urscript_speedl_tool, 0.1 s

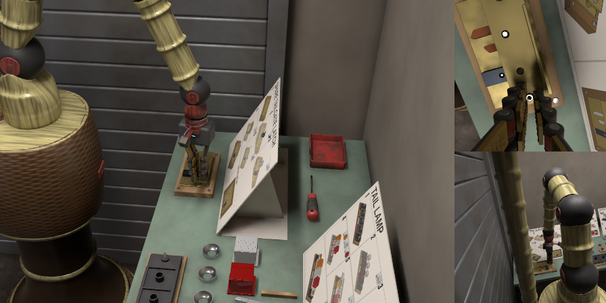R -84 1015 1265, 1 100 0, 94 -1 -34, 8. Base. Camera 1078, 0 59 80, 100 0 0

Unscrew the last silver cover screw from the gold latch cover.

speedl(in_tool([0.002, 0.003, 0.001, -0.07, 0.02, -2.08]), a=5)
rq_move(242)
set_base([0.000, 0.000, 0.00])
